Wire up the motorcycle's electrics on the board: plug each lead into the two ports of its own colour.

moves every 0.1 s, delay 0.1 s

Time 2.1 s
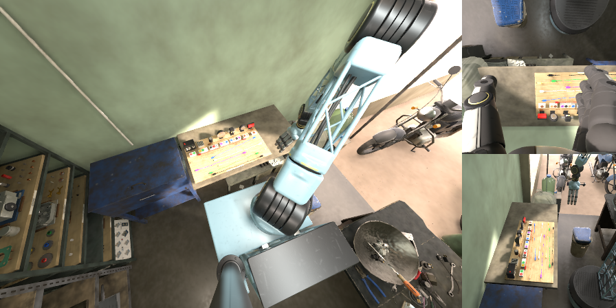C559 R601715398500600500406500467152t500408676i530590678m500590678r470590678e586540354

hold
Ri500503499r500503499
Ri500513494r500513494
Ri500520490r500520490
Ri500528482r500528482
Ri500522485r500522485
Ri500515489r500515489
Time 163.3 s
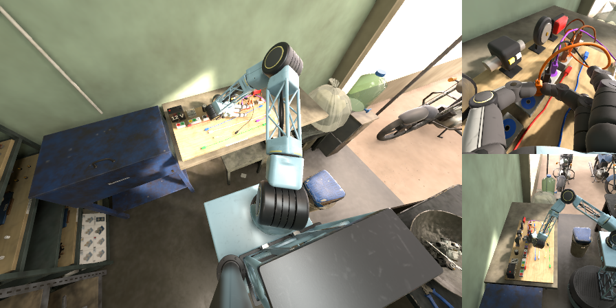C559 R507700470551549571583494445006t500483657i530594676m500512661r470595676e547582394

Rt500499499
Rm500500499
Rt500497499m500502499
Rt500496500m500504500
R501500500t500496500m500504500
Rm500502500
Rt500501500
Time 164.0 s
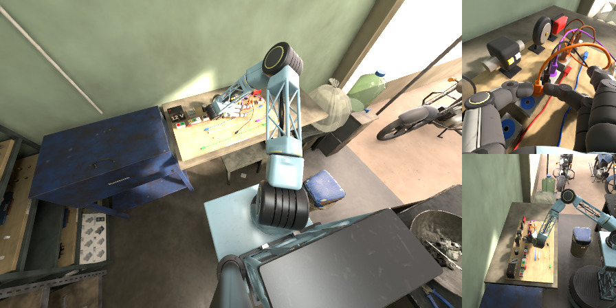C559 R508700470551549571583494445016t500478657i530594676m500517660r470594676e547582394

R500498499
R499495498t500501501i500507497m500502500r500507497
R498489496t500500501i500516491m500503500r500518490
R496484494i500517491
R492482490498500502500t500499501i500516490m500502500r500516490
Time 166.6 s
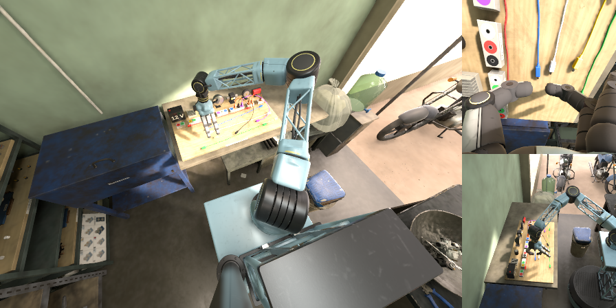C559 R458690422495600496546499411020t500477658i530623659m500520660r470624657e568589392

R500507500493499509500t500501500i500503497
R499511500490499512500
R499516500488499515500
R499519499488499516500
R500520500490500513500
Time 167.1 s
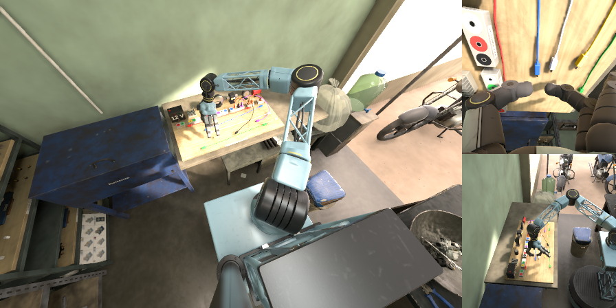C559 R457695422478596481548494413018t500478658i530623659m500520660r470624657e578603393

R500520500493500509500
R499517500496499505500
R500513499
R500508500
R500505500
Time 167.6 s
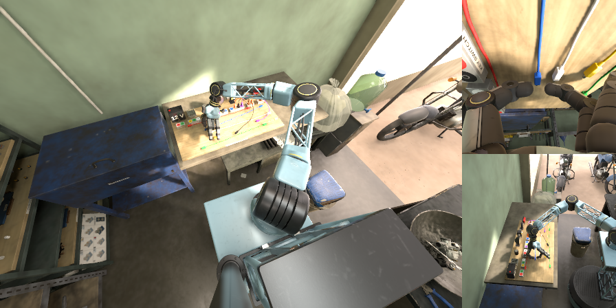C559 R457704421464588470550491414018t500478658i530623659m500520660r470624657e583620392

hold
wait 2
Rt500501500i500502498m500498500
Rt500504500m500495500
Rm500495500
Rt500504500m500495500
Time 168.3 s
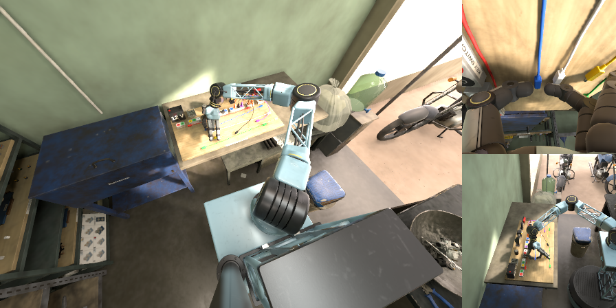C559 R457706421464589470550491414016t500479658i530622659m500518660r470624657e583621392

Rt500504500m500495500
Rm500495500
Rt500504500m500495500
Rt500499500m500499500
Rt500502498i500502498m500495497r500498502
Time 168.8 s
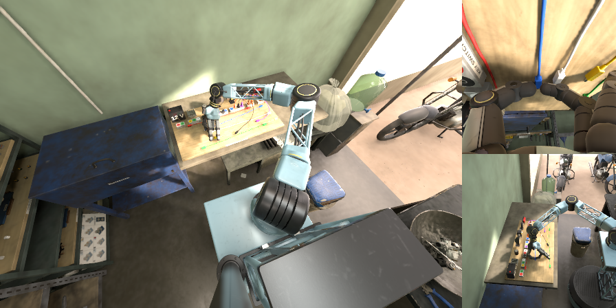C559 R457705421464589470550491414005t500483658i530622660m500512661r470624657e583621392

Rt500504496i500498502m500491494r500495505
Rt500507496i500494505m500489493r500493506
R498497500501501500500i500492506r500492506e500500500
R495495499502501499500i500491506m500488493r500492506e497496501
R490495499503501499500i500493505r500492506
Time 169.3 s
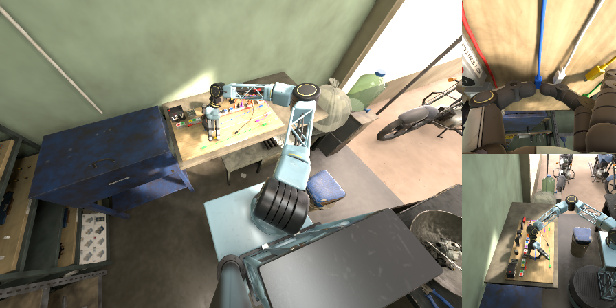C559 R457705421464589471550492414005t500483658i530616664m500511660r470617663e583620392

R486498499504501499500i500492505r500492505
R488503499504501499500i500492505r500492505
R492505499503501499500t500508496i500492505r500492505
R497504500i500492505r500492505
R498504500501500501500r500492505
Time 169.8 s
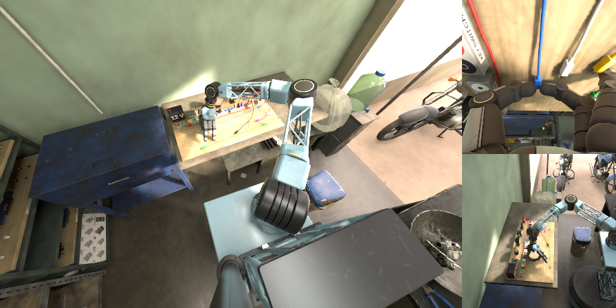C559 R451704421467591476548495412005t500483658i530611668m500511660r470606670e579616394

hold
hold
R500500500500500500500
hold
hold
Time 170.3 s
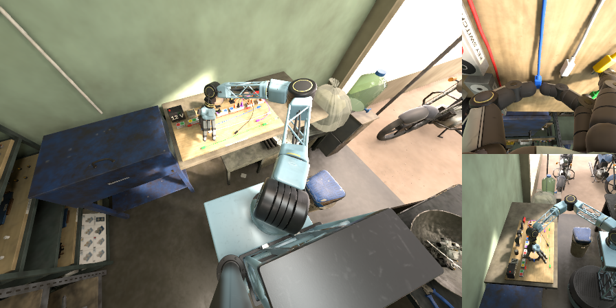C559 R451704421468591475549493413004t500483658i530609669m500511660r470598675e577616394

hold
hold
hold
R500500500500500500500
hold
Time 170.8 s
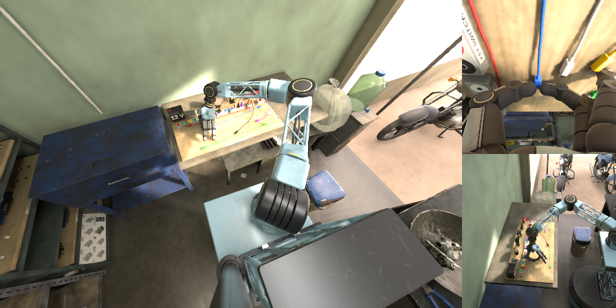C559 R451704421468591475549493413004t500483658i530608670m500511660r470598675e577616394

hold
hold
R500500500500500500500
hold
hold
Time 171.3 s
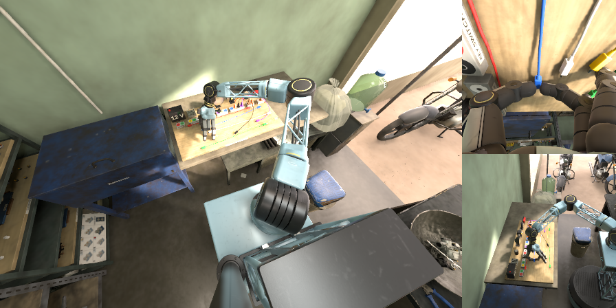C559 R452704421469591474549492413004t500483658i530606671m500511660r470598675e577616395

Ri500495502m500489494
Ri500496502
Rt500504498i500498501m500495497
Rt500499500i500500501m500499500
Rm500501500
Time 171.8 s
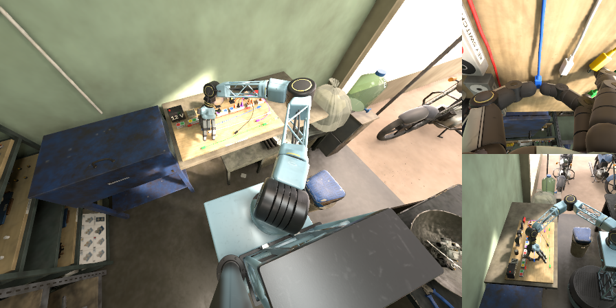C559 R452704421469592474549492413004t500483658i530605671m500511660r470598675e577616395

Ri500501500
Rt500498500i500501499m500502500
Rt500497500m500503500
Rt500494500i500501499m500506500r500503498
Rt500494500i500509493m500508500r500514491
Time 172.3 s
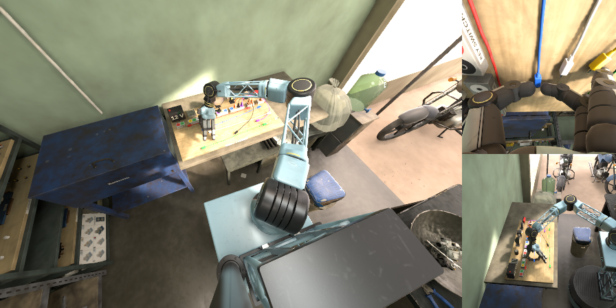C559 R452704421469592474549492413009t500481658i530606672m500513660r470598675e577616395

Rt500496500i500516488r500520487
Ri500516487r500519487
Ri500511492r500514490
Ri500506495r500508493
Ri500505496
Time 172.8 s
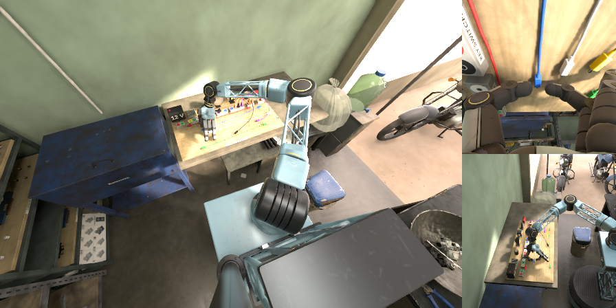C559 R452704421469592474549492413021t500476658i530618663m500520660r470621660e577616394

Ri500505495r500503498
Rt500501500
Ri500503497
hold
R500502500501503502500t500499500m500501500
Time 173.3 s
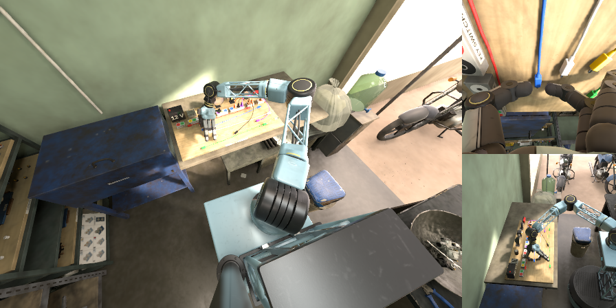C559 R452704421469591474549492413020t500477658i530621660m500521660r470625657e577616394

R500504501503507504500t500500499
R501504500502510505500t500498500i500505496m500502500
R503502500501514505500t500500499m500500499
R503504500500513504500t500498500i500502498m500501499
R502506500500509502500t500499500i500501499m500501500
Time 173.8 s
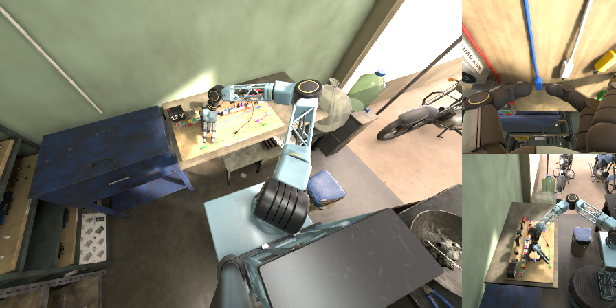C559 R452706421459590483533497405022t500476658i530625656m500522660r470625657e584616392

R500507500500505501500i500499501
R500507499i500497503
R500507499
hold
Rt500499502i500496503
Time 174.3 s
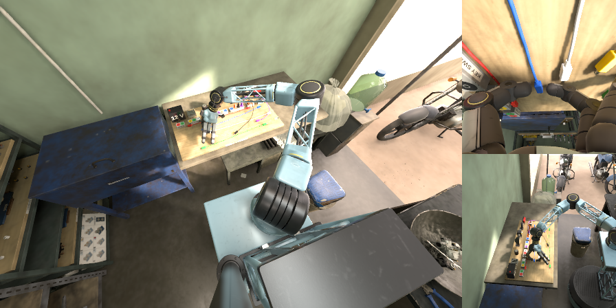C559 R452707422457589485527496404024t500476656i530629653m500523660r470625657e585616391

Ri500496504
Ri500493506
Rt500503501i500495505m500496500
Rt500504501i500496504m500495500
hold
Rm500495500
